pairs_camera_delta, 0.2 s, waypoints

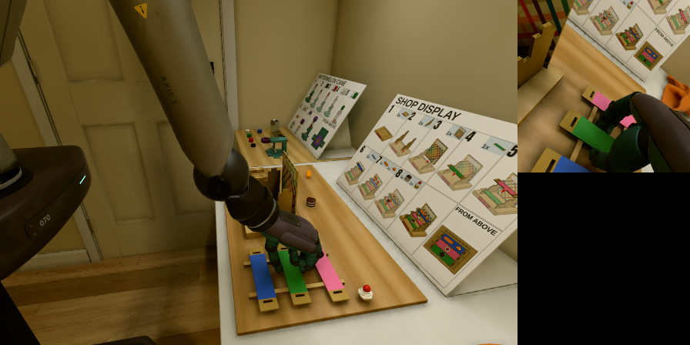R 59 171 479, 1 89 45, 99 -8 15, 27, tips 15 26 124, 24 68 126, 7 68 125, -10 41 63, -21 40 57. Base. Camera 392, 0 -90 -45

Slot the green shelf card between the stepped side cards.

position x=-1 y=-15 z=-4 grip=-15 thumb thumb_x=+0 thumb_y=+3 thumb_z=-1 index index_x=+0 index_y=-1 index_z=+0 middle middle_x=+0 middle_y=-2 middle_z=-1 ring ring_x=+0 ring_y=+0 ring_z=+0 little little_x=+0 little_y=+0 little_z=+0 | base forward=+0 left=+0 turn_left=+0.0
